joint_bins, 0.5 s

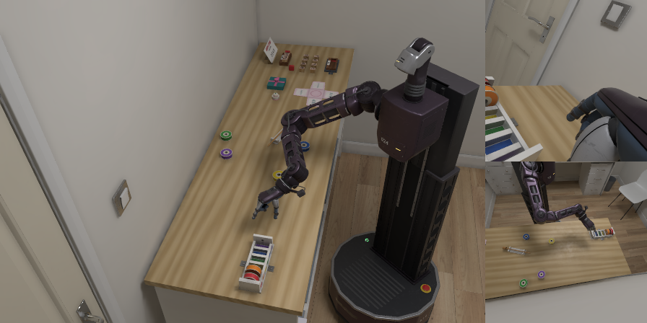R joints 56 43 -74 104 10 -69 95, 593 -149 944, 37 13 -92, 88 -36 30, 50, tips 13 -3 105, 12 82 106, 5 37 62, -9 34 55, -18 33 50. Torso joints 715. Base. Camera 1276 811 2271, -40 -63 -67, -81 58 -7

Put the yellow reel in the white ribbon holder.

125 187 103 182 113 142 86 157 128 128 128 128 128 128 128 128 128 128 128 128 128 128 128 128 128 128 128
